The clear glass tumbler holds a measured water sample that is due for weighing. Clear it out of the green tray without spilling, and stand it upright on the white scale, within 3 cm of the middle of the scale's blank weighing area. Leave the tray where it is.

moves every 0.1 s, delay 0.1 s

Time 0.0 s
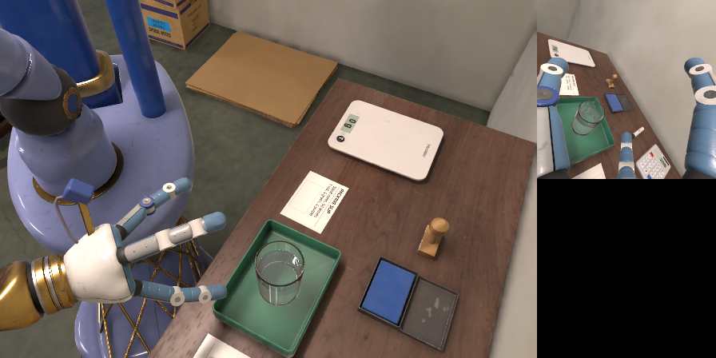C552 R479612316590511543544494410142t500418647i571541647m429541647e408539333

hold
R501500500501501501500t500506500i495497500m505497500
R502501500502503503500t500512500i490494500m510494500
R505502500504506506500t500511500i490494500m510494500
R507503500506508509500t500509499i491495499m509495499
R508504499507510511500t500506500i491495500m509495500
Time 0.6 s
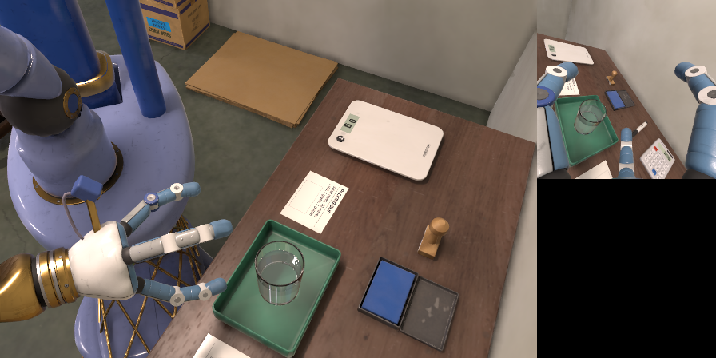C552 R482613315592516536536503407121t500431647i559534647m441534647e409537337

R509504500507511512500t500505500i492495500m508495500
R510504500507511512500t500506500i496498500m504498500
R510504500507511513500t500507500i497498500m503498500
R510504500508511512500t500506501i487493500m513493500
R510504500507511512500t500498500i499499500m501499500
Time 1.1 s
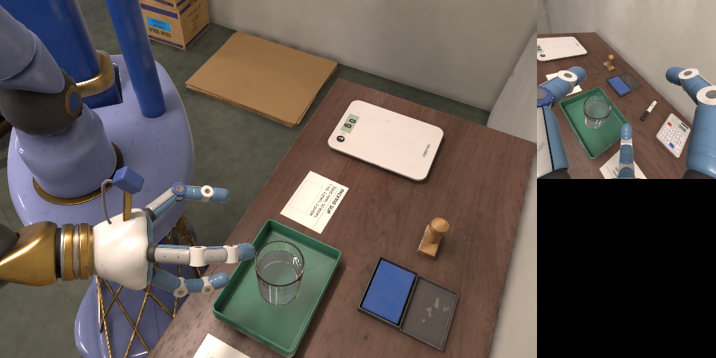C552 R486616315592532522516521404104t500440647i552530647m448530647e412532347

R510504500507511513500t500501500
R509504500507512512500
R509504501507512512500
R509505502508512512500
R509505503507512512500
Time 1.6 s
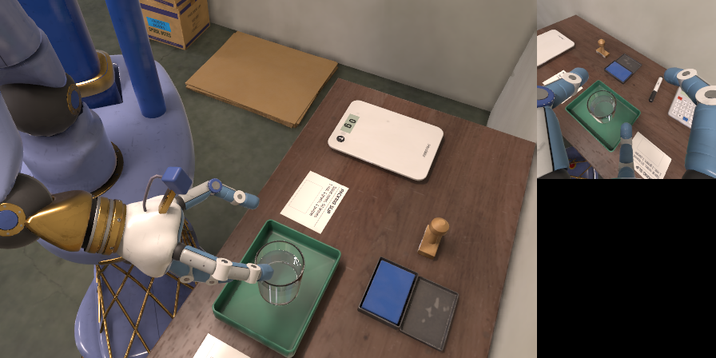C552 R492619315585552508486537408101t500441647i551529647m449529647e416529362

R509506503507512512500
R508507504507512511500
R507507506507513511500
R506508508506513511500
R506509509506513511500
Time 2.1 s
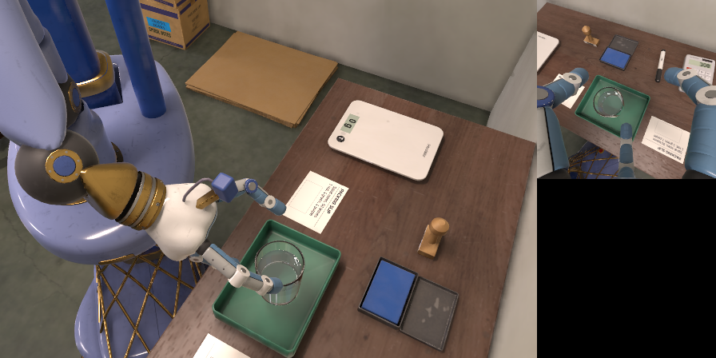C552 R496624317573568497457542420101t500441647i551529647m449529647e417528371

R505510509506514511500
R504511511506514511500
R503512512506514510500
R503512512506514510500
R503512513505515510500
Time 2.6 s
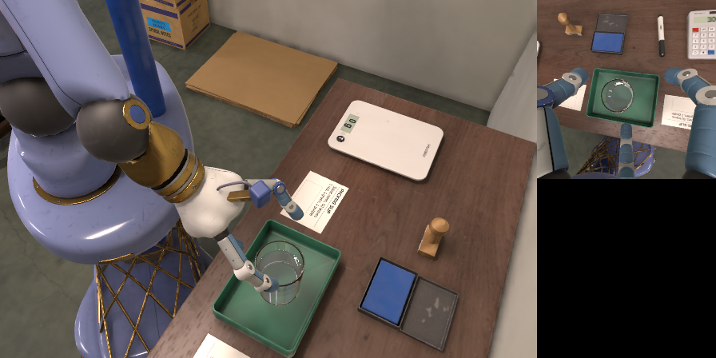C552 R498630322558581489433540438101t500441647i551529647m449529647e418528374

R503512514505515510500
R502512514506515510500
R501513512506515510500
R502513511505513509500
R503513509504511507500
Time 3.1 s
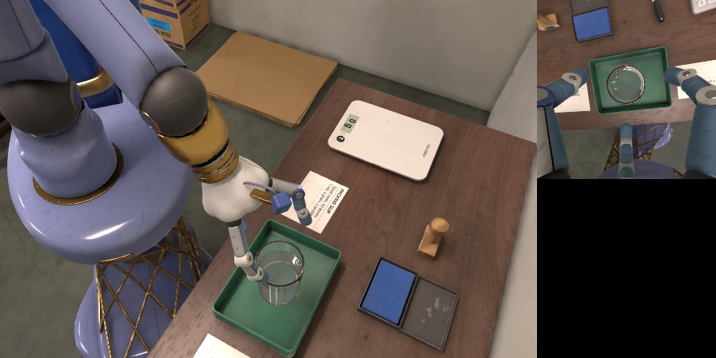C552 R499637329539591485412531463102t500441647i551529647m449529647e420528371

R503513505503509505500
R503513502502506504500
R502509501
R501504501
hold
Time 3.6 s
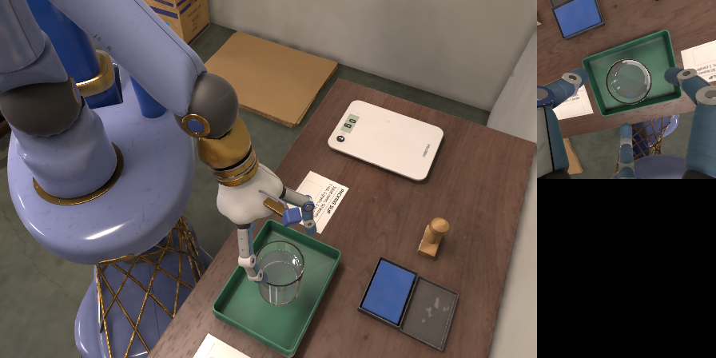C552 R500643331530594485407526474102t500441647i551529647m449529647e424530360

hold
R500501499
R503504497499496501500
R507509495497491502500
R507513496496487502500
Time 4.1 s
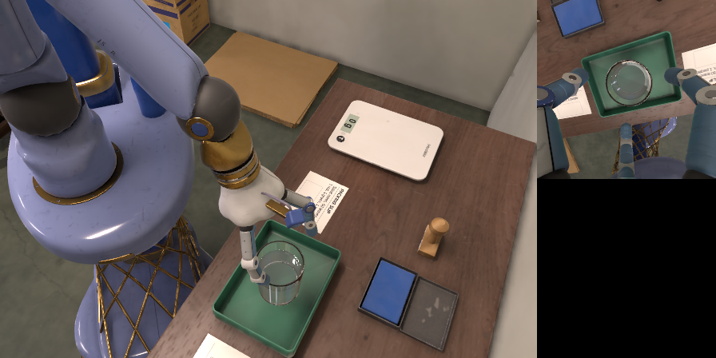C552 R501645330530594485408524470102t500441647i551529647m449529647e425530359

R504515498495485502500
R501517499495485502500
R500520499495486502500
R500522500497491501500
R500522500
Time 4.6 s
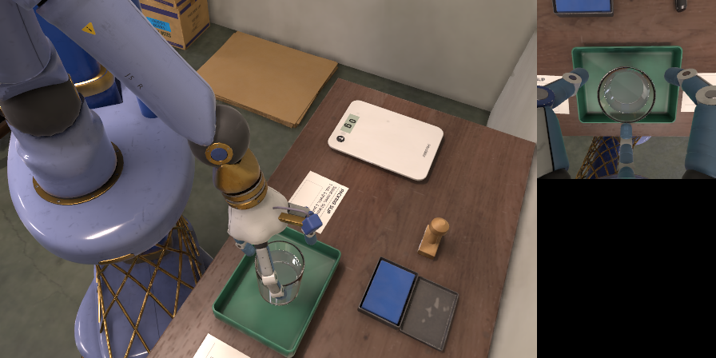C552 R503656330530594485419517444102t500441647i551529647m449529647e434534350

R499518500
R499512501e514502506
R499505501
R500501500
hold
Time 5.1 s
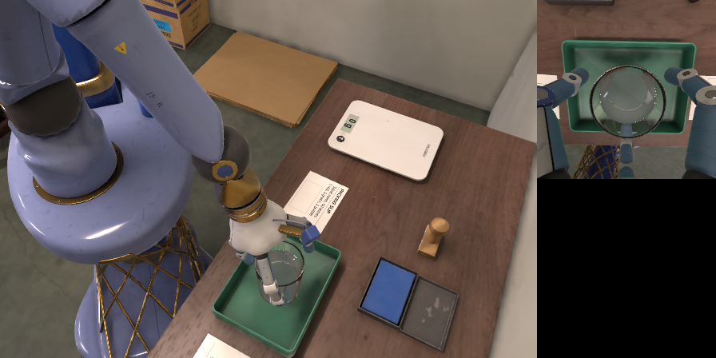C552 R503662330530594485419517444102t500441647i551529647m449529647e439536351

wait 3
Rt500505500i496498500m504498500
hold
Ri496498500m504498500
Ri496498500m504498500
Rt500501500i496498500m504498500
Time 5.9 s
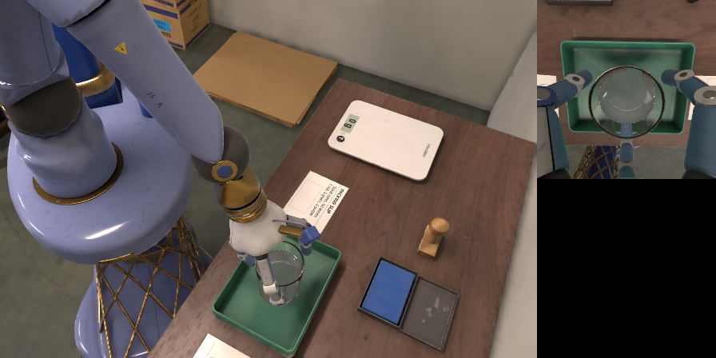C552 R503662330530594485419517444093t500446647i547527647m453527647e440536351

Rt500501500i496498500m504498500
Rt500502500i496498500m504498500
Rt500503500i496498500m504498500
Rt500504500i496498500m504498500
Rt500504500i496498500m504498500
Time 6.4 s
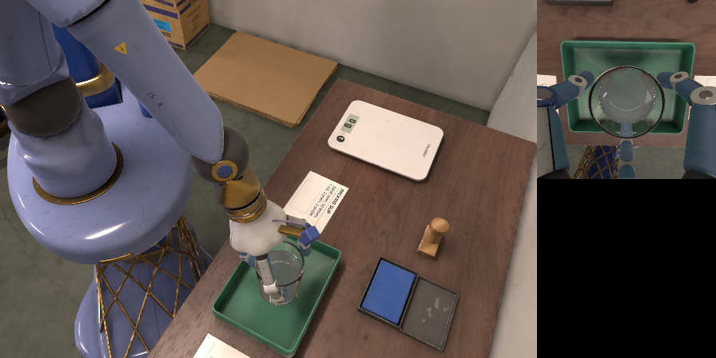C552 R503662330530594485419517444083t500449647i542524647m458524647e440536351

Rt500505500i496497500m504497500
Rt500505500i496497500m501500500
Rt500505500i500500499
Rt500503499i496498499m504498499
Rt500509498i487493497m514492497
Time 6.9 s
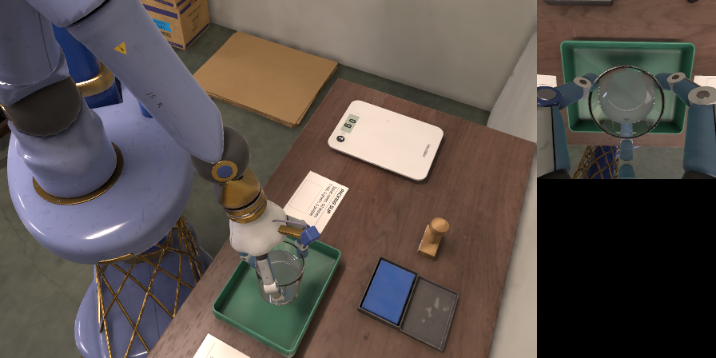C552 R503662330530594485419517444077t500454647i540523647m460524647e440536351

Rt500516496i478487494m522487494
R500496500t500518496i475486493m524486493
R500489500
R500481500m524486493
R500475500i478486493m525487493
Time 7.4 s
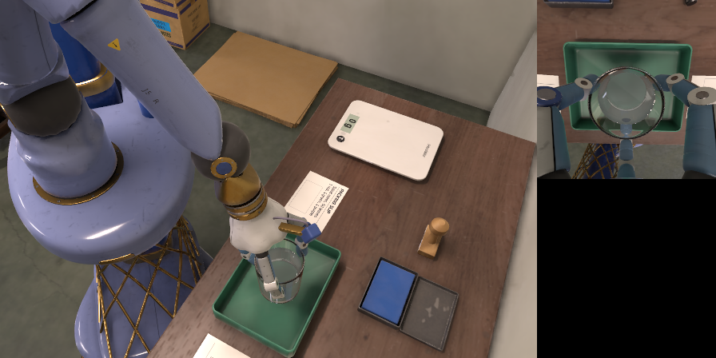C552 R503659330530594485419517444073t500456646i537522646m461522646e438535351

R499474500
R499480500
R500487500
hold
hold
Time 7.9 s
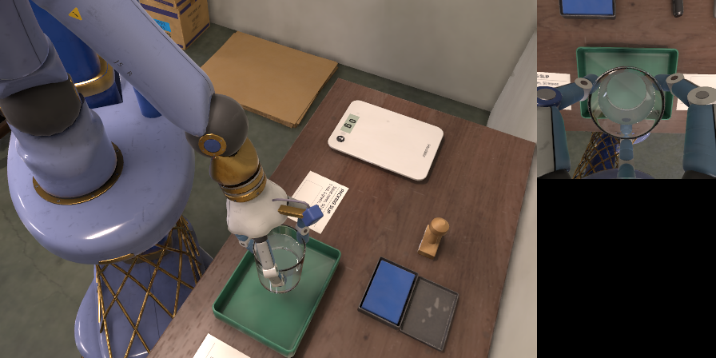C552 R503649329530594485419517444072t500456646i538522646m461522646e429532354

hold
R504498506500499500500
R509498513500498500500
R515499521500497500500
R520499527500495500500
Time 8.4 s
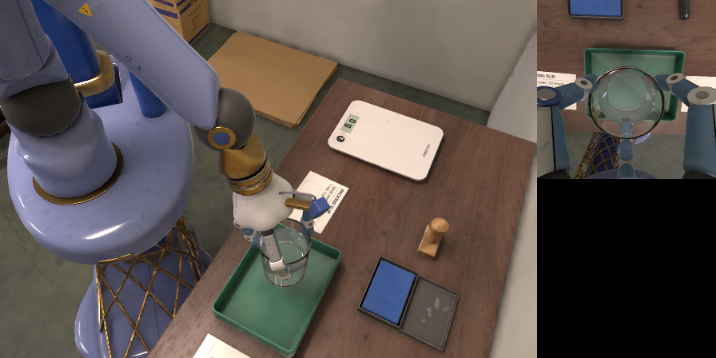C552 R506649333530594486420517442073t500456646i538522646m461522646e430532354

R526498535500493500500
R530498540500491500500
R531498542500489500500
R531497543500488500500
R532497544500488499500
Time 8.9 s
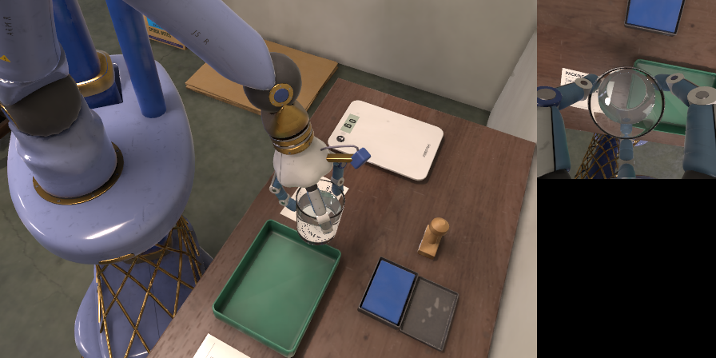C552 R521649354531594490430516430072t500456646i538522646m461522646e440535356

R532497544501487499500i477487493m525488493
R532498543501486500500
R532498542500486500500
R532497543500487499500
R531497544501487499500
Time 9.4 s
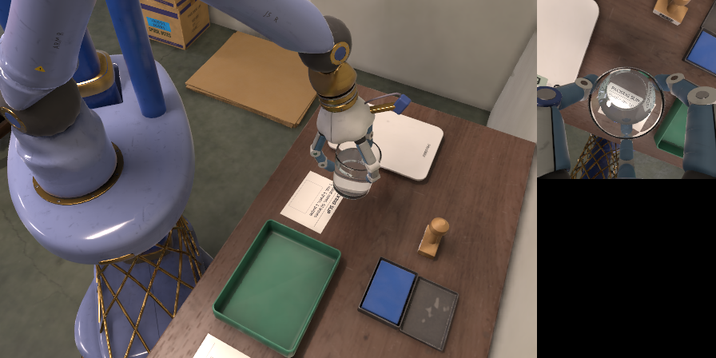C552 R540649378532595498450515415072t500456646i538522646m461522646e455542357

R532497544501487499500
R532497543500488499500e530524507
R532498543500490500500e530526510
R532499542501491500500
R529503540501493499500
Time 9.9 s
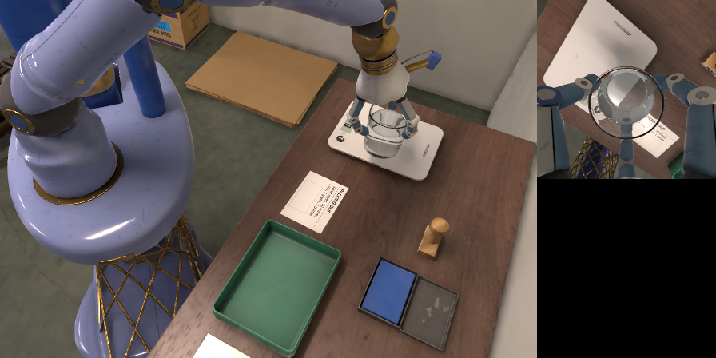C552 R558649402530595505469515406072t500456646i538522646m461522646e472554362

R525508534500495498500
R516514521
R507518508501499499500
R501515501
R499510500
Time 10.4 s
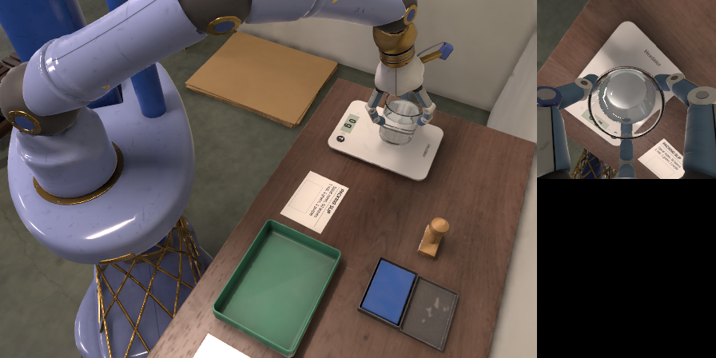C552 R567657414531595508475516404072t500456646i538522646m461522646e483567370

R499507500
R499505499
R499503499
Ri476488493
hold
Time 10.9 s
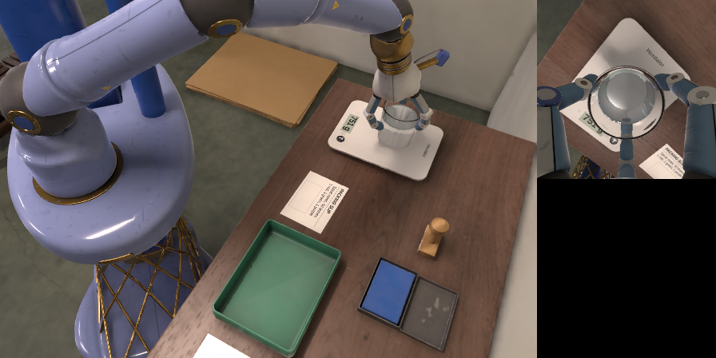C552 R567659414531595508476516404072t500456646i538521646m462522646e484567371

hold
R500503499t500509499i487494498m513494498
Rt500499500i500500501m501500500
R500502499i501500500m499500500
Rt500499500i501501500m499501500
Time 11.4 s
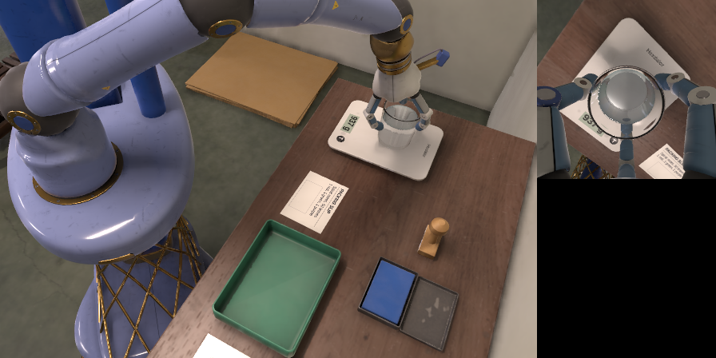C552 R567659414531595508476516404075t500454646i539522647m461523646e484568371

R500500500t500499500i501501500m499501500
R500498500t500498500i502501500m498502500
R500493500t500491500i507504500m492505500
R500486500t500487500i511507500m488507500
R499478500t500484500i515509500m486508500
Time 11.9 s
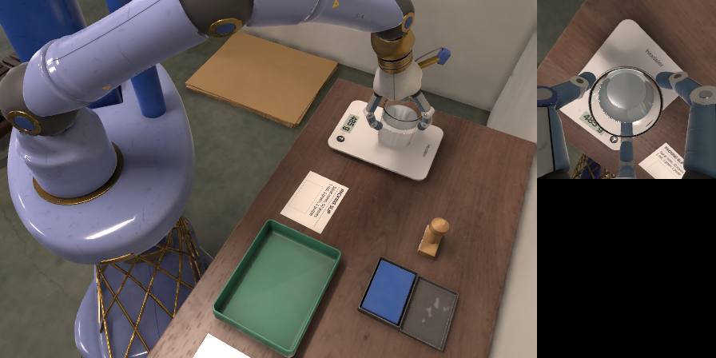C552 R567656414531595508475516404092t500445646i546526647m453527646e483566370

R499470499i511507500e493490496
R496463498500500499500e489485495
R493461498500500498500e485480495
R490465498500500497500e483480495
R491472497501500497500e484482495
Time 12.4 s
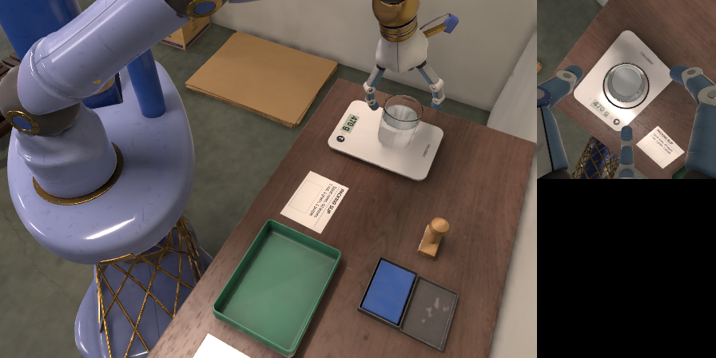C552 R565638414534594508476517404114t500435646i556532647m444533646e476557368

R493479498e488487497
R495486499500500499500e493492498
R498494500e497497499
hold
hold
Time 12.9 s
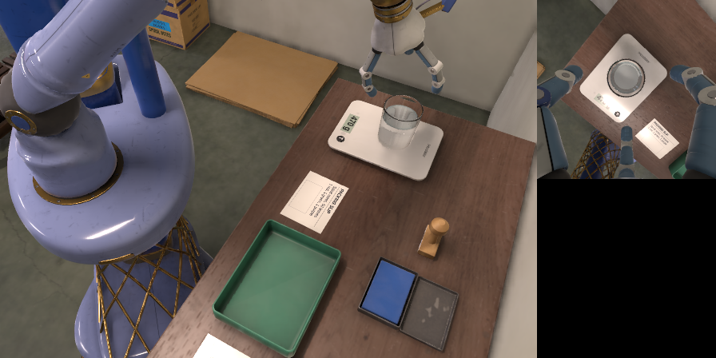C552 R563631413537593509476518405115t500435646i557533647m444533646e472553367

hold
hold
hold
hold
hold
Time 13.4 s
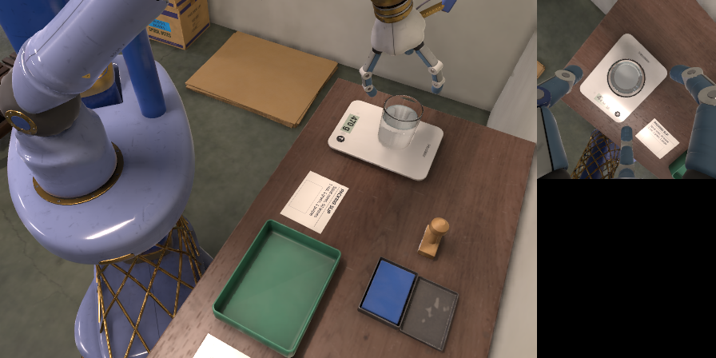C552 R563631413536593509476518405115t500435646i557533647m444533646e472553367

hold
hold
hold
hold
hold
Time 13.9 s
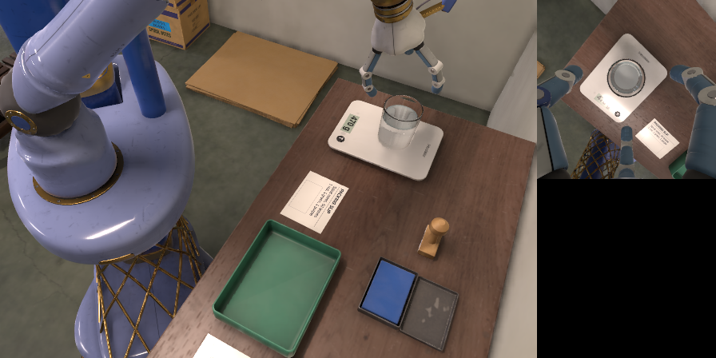C552 R563631413536593509476518405115t500435646i557533647m444533646e472553367

hold
hold
hold
hold
hold
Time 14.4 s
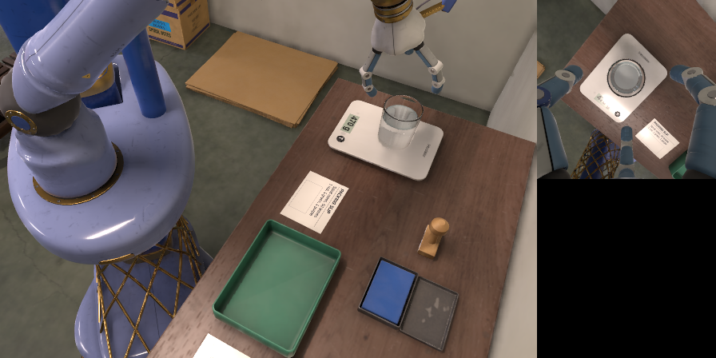C552 R563631413536593509476518405115t500435646i557533647m444533646e472553367

done
